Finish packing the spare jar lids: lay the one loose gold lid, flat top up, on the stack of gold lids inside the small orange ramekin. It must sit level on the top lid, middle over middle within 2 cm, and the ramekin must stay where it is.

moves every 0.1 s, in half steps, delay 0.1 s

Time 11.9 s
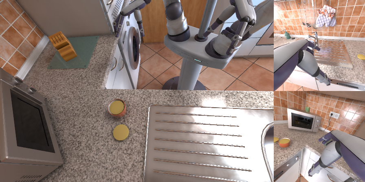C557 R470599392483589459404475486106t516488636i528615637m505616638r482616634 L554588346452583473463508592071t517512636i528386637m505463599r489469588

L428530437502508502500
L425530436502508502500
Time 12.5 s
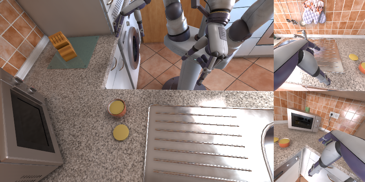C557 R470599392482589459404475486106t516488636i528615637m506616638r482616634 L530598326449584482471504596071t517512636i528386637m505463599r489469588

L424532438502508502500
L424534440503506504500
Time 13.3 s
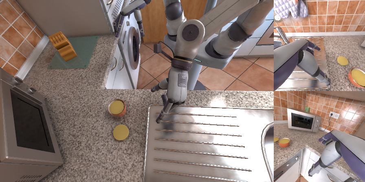C557 R470599392482589459404475486106t516488636i528615637m506616638r482616634 L496613300446584492483498599071t517512636i528386637m505463599r489469588

L420542451502508502500
L419546454503508504500
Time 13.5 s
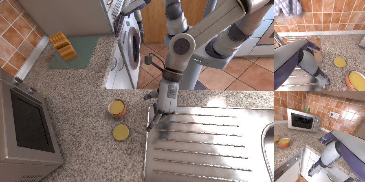C557 R470599392482589459404475486106t516488636i528615637m505616638r482616634 L487618295446584495486497599071t517512636i528386637m506463599r489469588

L426546458503506504500
L432544467500506502500
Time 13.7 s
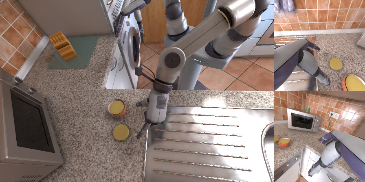C557 R470599392482589459404475486106t516488636i528615637m506616638r482616634 L479623290445583498489495599071t517512636i528386637m505463599r489469588

L442536475500504502500
L460526484500502502500
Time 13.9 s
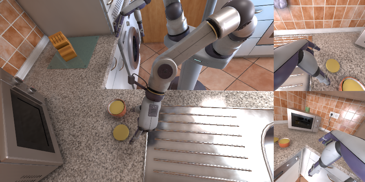C557 R470599392482589459404475486106t516488636i528615637m506616638r482616634 L472628287445583500492494599071t517512636i528386637m505463599r489469588

L478516490500502500500
L489508496
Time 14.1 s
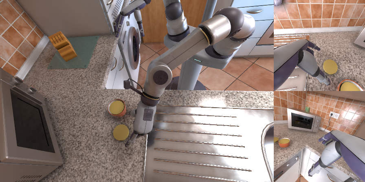C557 R470599392482589459404475486106t516488636i528615637m506616638r482616634 L468630285444583501493494600071t517512636i528386637m506463599r489469588

hold
hold
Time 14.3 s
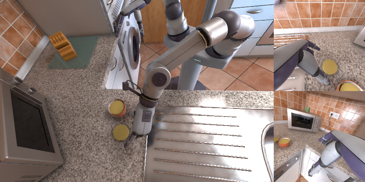C557 R470599392483589459404475486106t516488636i528615637m505616638r482616634 L468631285445583501493494600071t517512636i528386637m505463599r489469588

L500498500
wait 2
L498502500i500501500
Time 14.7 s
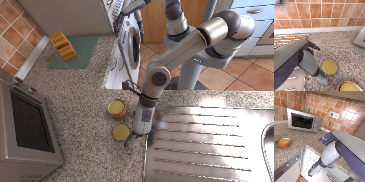C557 R470599392483589459404475486106t516488636i528615637m505616638r482616634 L468630285445583501493494600071t517512636i528386637m506463599r489469588

L488514500t500494501i499508501
L476530501t500489501
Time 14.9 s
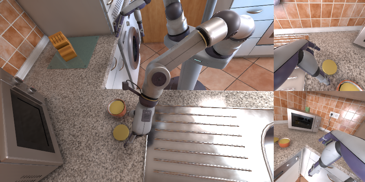C557 R470599392483589459404475486106t516488636i528615637m505616638r482616634 L467631285444583501493494600071t517512636i528387637m506463599r489469588

L466546503t500492501i499507501
L462554504t500495500i500504500
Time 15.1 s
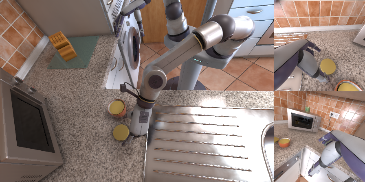C557 R470599392483589459404475486106t516488636i528615637m505616638r482616634 L464635285445583501493494600059t517504637i528393638m505463599r489469588

L468550503t500491501i499511501m500501498r500501499
L478542501t500499500i500501500m500501500r500500501
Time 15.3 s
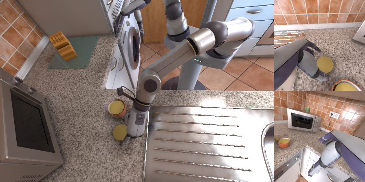C557 R470599392483589459404475486106t516488636i528615637m505616638r482616634 L460641286445583501493494600056t517502637i527396638m506463599r489469588

L487526499i500499500r500500501
L492514500
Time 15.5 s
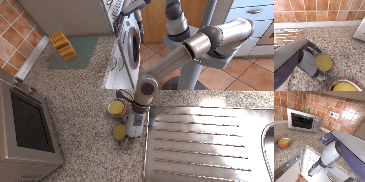C557 R470599392483589459404475486106t516488636i528615637m505616638r482616634 L458645286445583501493494600051t517499637i527399639m506464598r489470588

hold
hold
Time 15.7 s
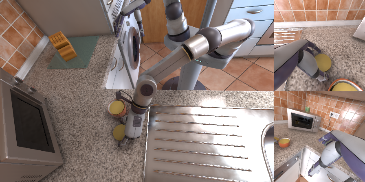C557 R470599392483589459404475486106t516488636i528615637m506616638r482616634 L457646286444583501493494600054t517501637i527397639m506464599r489469589

L500502500
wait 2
Lt500495500i500504500
Lt500490500i499509500
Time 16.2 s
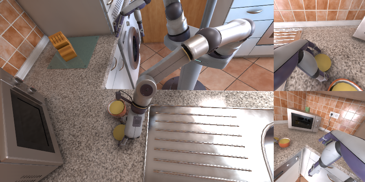C557 R470599392483589459404475486106t516488636i528615637m506616638r482616634 L457646286444583501493494600054t517501637i527397639m505464599r489469589

Lt500489500i499511500
Lt500490500i499511500
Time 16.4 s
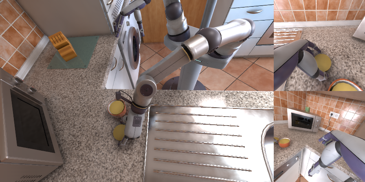C557 R470599392483589459404475486106t516488636i528615637m506616638r482616634 L457646285444583501493494600048t517497637i527400638m506464599r489469589

Lt500499500i500501500m500500499r500500499
Lt500495500i500505500m500501497r500501497
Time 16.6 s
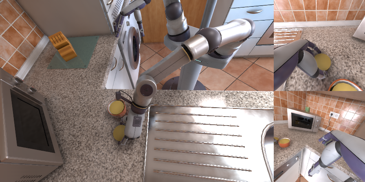C557 R470599392483589459404475486106t516488636i528615637m505616638r482616634 L457646285444583501493494600039t517490637i526405638m505464599r489469589

Lt500492500i499509500m500502495r500502495
Lt500491500i499510500m500502495r500502495
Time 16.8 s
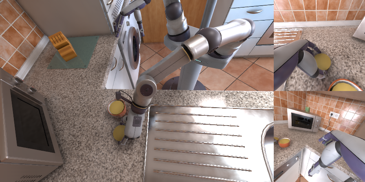C557 R470599392483589459404475486106t516488636i528615637m505616638r482616634 L457646285444583501493494600038t517490637i526406638m505464597r489470587

L502496500t499490499i499510499m500502495r500501495
L504486501t500490499m500502495r500501495
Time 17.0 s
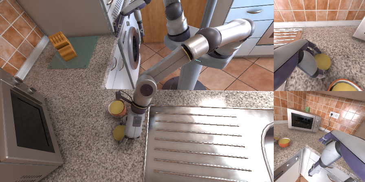C557 R470599392483589459404475486106t516488636i528615637m505616638r482616634 L457646286444583501493494600036t517489637i526407639m506466594r489471584

L507468505500498500500i499510499m500502495r500501495
L512450510m500502495r500501495
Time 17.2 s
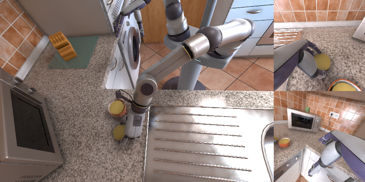C557 R470599392483589459404475486106t516488636i528615637m506616638r482616634 L458644286444583501492494600035t516489637i526407638m505467591r489472580

L515438521500496500500t502490500m500501495r500501495
L516434539500494500500m500501495r500501495
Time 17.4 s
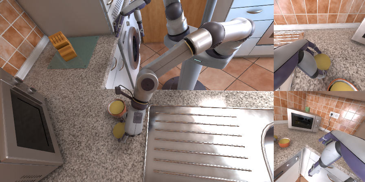C557 R470599392483589459404475486106t516488636i528615637m506616638r482616634 L459637287444583500491494599034t516489637i526407638m505468588r489472577

L513444563500496500500m500501495r500500495
L510464578500496500500
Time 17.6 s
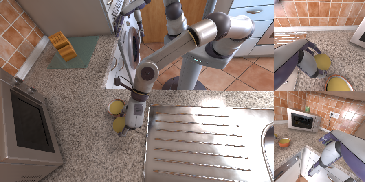C557 R470599392483589459404475486106t516488636i528615637m506616638r482616634 L461630292444583499489494599034t516489637i526407638m505469584r489473574

L507484580500496500500m500500496r500499497
L503496575500496500500
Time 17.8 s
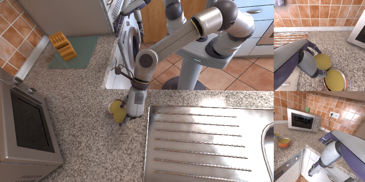C557 R470599392483589459404475486106t516488636i528615637m505616638r482616634 L462627302444583498487494599034t516489637i526407638m505469582r489473572

L501504561502496498500
L499508545m500499498
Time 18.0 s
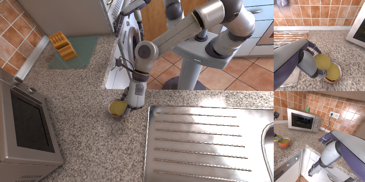C557 R470599392483589459404475486106t516488636i528615637m506616638r482616634 L462627309444583496486495599034t516489637i526407638m505469580r489472571

L501506526
L500504512500500500500
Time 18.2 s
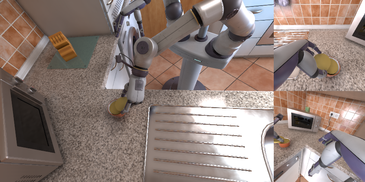C557 R470599392483589459404475486106t516488636i528615637m505616638r482616634 L462628313445583496485494599034t516489637i526407638m505469579r489472571

hold
hold
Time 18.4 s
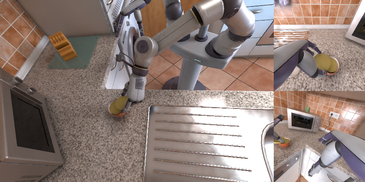C557 R470599392483589459404475486106t516488636i528615637m506616638r482616634 L462628314444583496485495599034t516489637i526407638m506468578r489472571

hold
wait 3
L487502499
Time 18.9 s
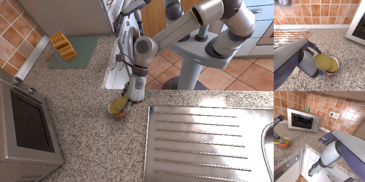C557 R470599392483589459404475486106t516488636i528615637m505616638r482616634 L462628314444583496485494599034t516489637i526407638m506468578r489472571

L475504499
L467506501
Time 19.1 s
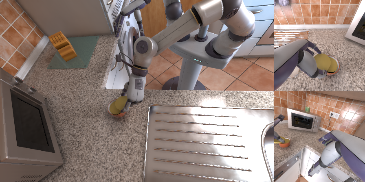C557 R470599392483589459404475486106t516488636i528615637m505616638r482616634 L461628314444583496485494599034t516489637i526407638m505468578r489472571

L465508499
L467514499
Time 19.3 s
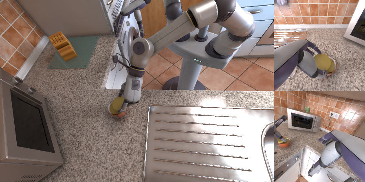C557 R470599392483589459404475486106t516488636i528615637m506616638r482616634 L457629314445583497485494599034t516489637i526407638m505468578r489472571

L473520499
L485520499
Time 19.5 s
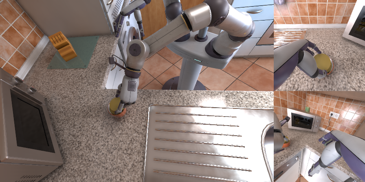C557 R470599392483589459404475486106t516488636i528615637m505616638r482616634 L453630314445583497485494599034t516489637i526407638m506468578r489472571

L494520499
L498514498t503490500
